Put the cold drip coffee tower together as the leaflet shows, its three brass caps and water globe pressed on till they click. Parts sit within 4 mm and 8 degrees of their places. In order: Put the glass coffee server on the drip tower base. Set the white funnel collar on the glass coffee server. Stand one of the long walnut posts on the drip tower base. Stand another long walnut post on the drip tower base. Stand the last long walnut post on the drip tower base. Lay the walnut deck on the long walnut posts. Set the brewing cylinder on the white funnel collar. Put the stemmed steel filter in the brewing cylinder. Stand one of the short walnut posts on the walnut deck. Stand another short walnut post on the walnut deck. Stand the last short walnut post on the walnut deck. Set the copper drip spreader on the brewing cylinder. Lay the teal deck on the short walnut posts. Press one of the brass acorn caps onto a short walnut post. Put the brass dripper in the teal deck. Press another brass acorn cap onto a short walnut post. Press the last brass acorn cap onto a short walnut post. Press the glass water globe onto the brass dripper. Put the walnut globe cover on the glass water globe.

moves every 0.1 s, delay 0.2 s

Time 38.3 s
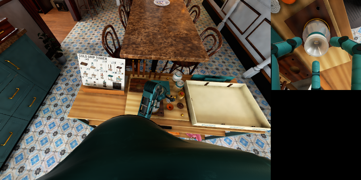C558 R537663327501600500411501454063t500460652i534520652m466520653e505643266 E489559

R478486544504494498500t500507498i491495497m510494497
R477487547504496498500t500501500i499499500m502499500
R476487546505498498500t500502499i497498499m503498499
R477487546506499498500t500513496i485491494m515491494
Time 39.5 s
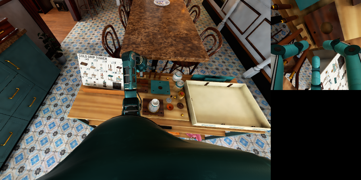C558 R510645382509597521415519450035t500474652i522513652m478513652e495625301 E489559

R478483544506502499500
R479484541505501499500
R482487536505501500500
R486493529
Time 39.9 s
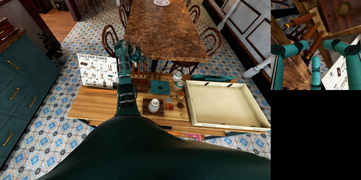C558 R501638401512595528414524454035t500474652i523513652m478513652e489611313 E489559

R490498522502500500500
R494501512
hold
R500500500501500500500
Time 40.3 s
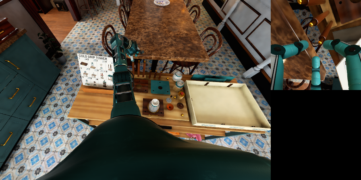C558 R495635412512594531414526455036t500474652i523513652m478513652e485596321 E489559

hold
hold
R501509499
R501519499
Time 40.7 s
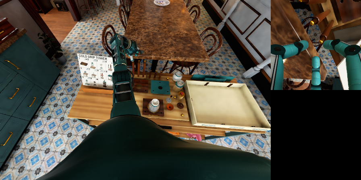C558 R495636412512594532414526456036t500474652i523513652m478513652e484595322 E489559

R501525499
R501524500
R501524500
R500523500
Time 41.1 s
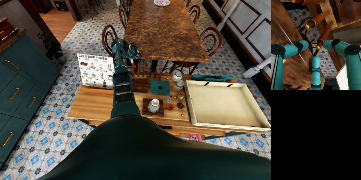C558 R495643412512594532414526456036t500474652i523513652m478513652e484597321 E489559

R500521500
R499517500
R500509500
hold
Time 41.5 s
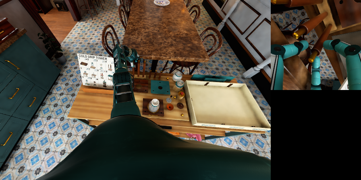C558 R495652412512594532414526456036t500474652i523513652m478513652e484597321 E489559

hold
R500500499t500502500i498499500m502499500
Rt500508500i493496500m507496500
Rt500511500i490494500m510494500
Rt500511500i490494500m510494500
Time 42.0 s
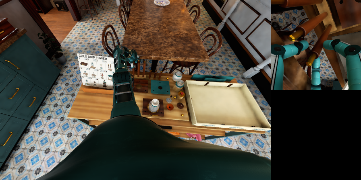C558 R495654412512594532414526456035t500474652i522513652m478513652e484596321 E489559

Rt500507497i490494495m509495495
Rt500516491i479488486m521488486
Rt500525484i468482474m532482474
Rt500526483i467481473m533481473
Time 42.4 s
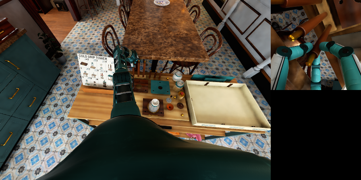C558 R495654412512594532414526456017t500484653i515508653m485508653e484597321 E489559

Ri468481473m533481472
hold
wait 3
R500499501
hold
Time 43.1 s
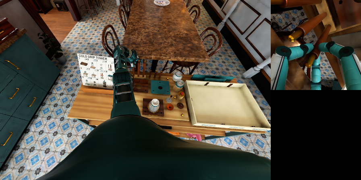C558 R495654412512594531414526456014t500485651i513508651m486508651e484596321 E489559

hold
hold
R500489501
R501478500
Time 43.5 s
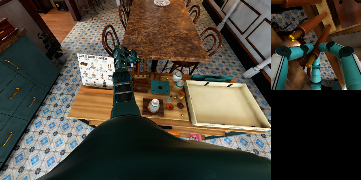C558 R495654412512594531414526456014t500485651i513508651m486508651e484596322 E489559

R503472496
R507474488
R514482477500499500500
R522492465499498500500
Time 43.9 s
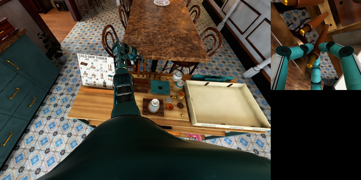C558 R496645411512594532414526456013t500486651i513508651m486508651e485598320 E489559

R527499457499498500500
R528500454498497500500
R528502454498496500500
R529503454498496500500
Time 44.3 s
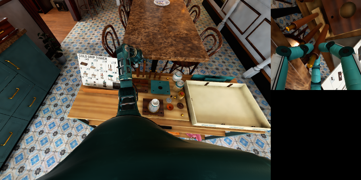C558 R505642397511594532415526453013t500486651i513508651m486508651e490614311 E489559

R529504454498496501500
R529504454498497501500
R529504454498497500500
R528505454498498500500
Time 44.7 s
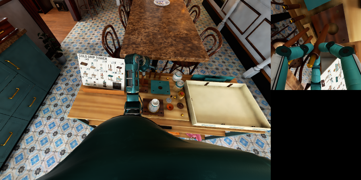C558 R517643377508595530418524448013t500486651i513508651m486508651e497628298 E489559

R528505454498499500500
R527505455498500501500
R526504458498501501500
R524504462498502500500
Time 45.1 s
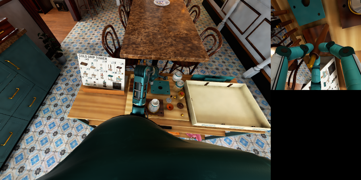C558 R528645358508595529419523446013t500486651i513508651m486508651e502636284 E489559

R518503471499503500500
R513502478499503500500
R507501488
Ri467482473
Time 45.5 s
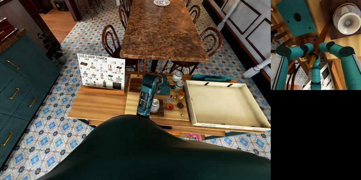C558 R537646344507596527417521448013t500486651i513508651m486508651e505640274 E489559

Ri467482473
Ri467483473
R500500500i467483473
R501503499501500501500i467483473
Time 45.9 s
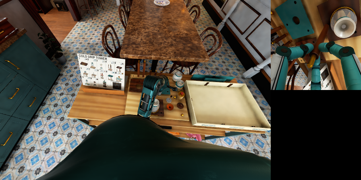C558 R539646342508596526417521448013t500486651i513508651m486508651e506641272 E489559

R501507499501500502500i467483473
R501506499i467483473
Ri467483473
Ri467483473
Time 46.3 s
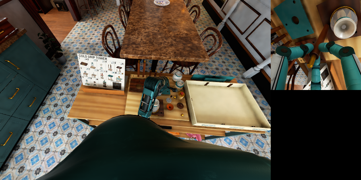C558 R539648342506596527417520448013t500486651i513508651m486508651e506641271 E489559

Ri467483473
Ri467483473
Ri467483473
R500500499i467483473
Ri467483473
Ri467483473
Ri467483473
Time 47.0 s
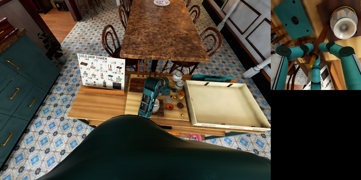C558 R539649341506596527417520448013t500486651i513508651m486508651e506642271 E489559

Ri467483473
Ri467483473m534481472
Ri467483473
R499501500i467483473
R499503500i467483473
R500505500i467483473
R500506500i466483473
R500507500i466483473
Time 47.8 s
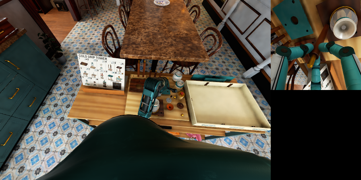C558 R539649341506596527417520448013t500486651i513508651m486508651e506642270 E489559

R500507500t499524485i466483473
R500507500i466483473
R500505500i466484473
R500503500i466484473
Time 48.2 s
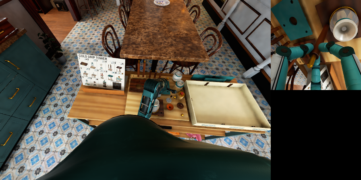C558 R539652341506596527417520448013t500486651i513508651m486508651e505642268 E489559

Ri466484473
Ri466484473
Ri466484473
Rt500514493i479490488m521488487
Rt500501499i498499499m502499499
Rt500499500i501500500m499500500
Rt500499500i501501500m499500500
Rt500499500i501501500m499500500
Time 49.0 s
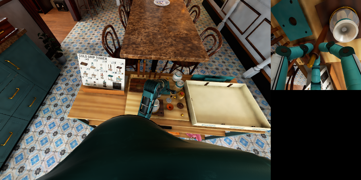C558 R539653342506596527417520448016t500484651i514508652m485509652e505643268 E489559

Rt500498500i502501500m499501500
Rt500492500i507504500m494503500
Rt500492501i507504500m493504500
Rm495503500
hold
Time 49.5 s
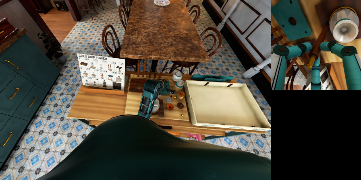C558 R539654341506596527417520448024t500480651i517510652m482510652e505643267 E489559

hold
hold
R500488500t500499500
R500476500
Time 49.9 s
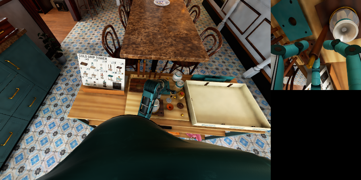C558 R539654341506596527417520448035t500474652i522513652m477513652e505643267 E489559

R500468500
R499468502
R495469510
R491472521500499500500
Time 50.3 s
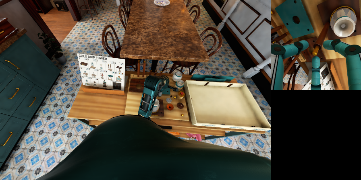C558 R539644341506596528417520448036t500474652i523513652m477513652e507641272 E489559

R485481535501499499500
R480489545501498499500
R477494550501499499500
R477496550501501499500
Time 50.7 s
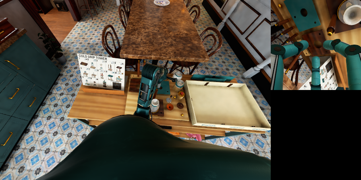C558 R534634352507596528417521448036t500474652i523513652m477513652e507635285 E489559

R477498550502502499500
R477498550502503499500
R477499551502504499500
R477499551503504499500
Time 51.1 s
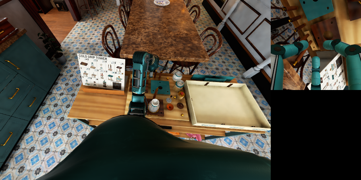C558 R525633373508595529417523449036t500474652i523513652m477513652e503628297 E489559

R477501550503504499500
R478502549
R480503547502502500500
R482504542502502500500
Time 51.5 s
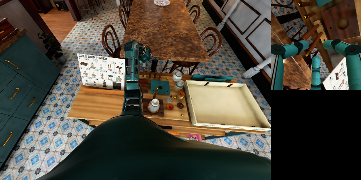C558 R515633394511595530415525454036t500474652i523513652m477513652e496617309 E489559

R486507532
R490508522
R496506510501501500500
R499502503
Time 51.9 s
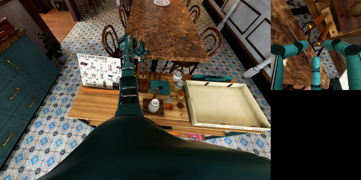C558 R508635409512594531414525456036t500474652i523513652m477513652e492602319 E489559

R500500500501500500500
hold
hold
R500510501500501500500
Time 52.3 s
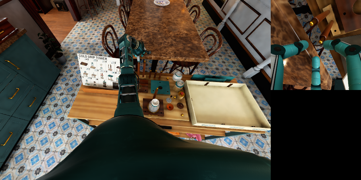C558 R507636411512594532414526457036t500474652i523513652m477513652e491599321 E489559

R500519502500502500500
R500524501
R500523501
R500525499
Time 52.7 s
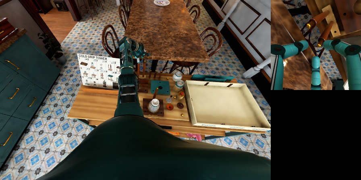C558 R508641411513594532413526458036t500474652i523513652m477513652e491600321 E489559

R500523499
R500521500
R500517500
R500510500
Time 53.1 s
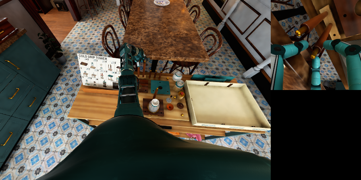C558 R507650411513594532413526458036t500474652i523513652m477513652e491601320 E489559

hold
hold
Rt500502500i499499500m501499500
Rt500508500i494496500m506496500
Rt500511500i491495500m509495500
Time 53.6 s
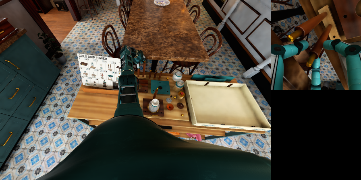C558 R507654411513594532413526458036t500474652i523513652m477513652e491600320 E489559

Rt500511500i490494500m510494500
Rt500503499i496498498m504497498
Rt500513493i483490490m517490490
Rt500523485i471483478m529483478
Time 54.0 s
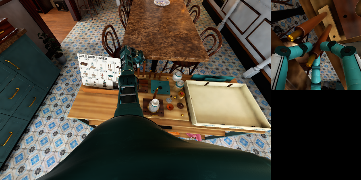C558 R507654411513594532413526458018t500484653i515509653m484509653e491600320 E489559

Rt500527483i467481473m533481473
Rt500526483m533481473
hold
hold
hold
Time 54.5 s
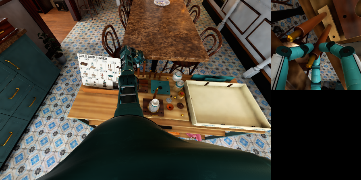C558 R507654411513594531413526458014t500486651i514508651m486508651e491600320 E489559

hold
R500499501
hold
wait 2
R500488501
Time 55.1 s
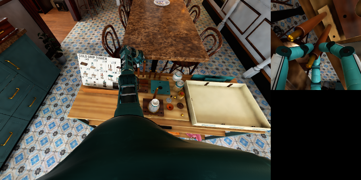C558 R507654411513594531413526458014t500486651i514508651m486508651e491600320 E489559

R501476500
R504469495
R509473486500501501500
R517480473499503502500
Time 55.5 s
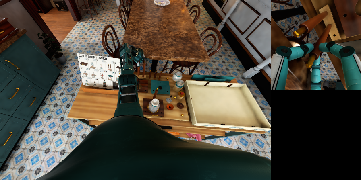C558 R508649412513594531413526458013t500486651i513508651m486508651e491600320 E489559

R526487461498504503500
R532494455497505503500
R534497455498505502500
R535499455498504501500
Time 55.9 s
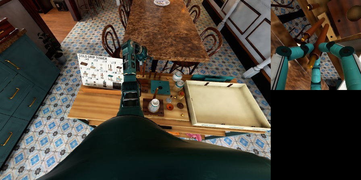C558 R514640402511595530411523461013t500486650i513508651m486508651e495610314 E489559

R535500455498504500500
R535501455498505500500
R535502454498506500500
R534503453498506500500
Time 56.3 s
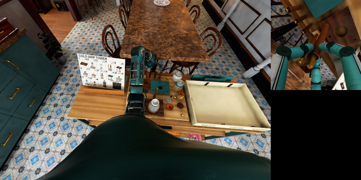C558 R528639383511595528408521466013t500486650i513508651m486508651e502622304 E489559

R532504453498505499500
R530504453498506499500
R528504451498507500500
R525505450499507500500
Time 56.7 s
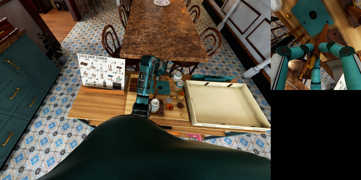C558 R542640364513596525406520473013t500486650i513508651m486508651e508630294 E489559

R522506448499507499500
R518506447499507499500t500524485i468482474m533481472
R513506446499507500500
R505507450499506500500
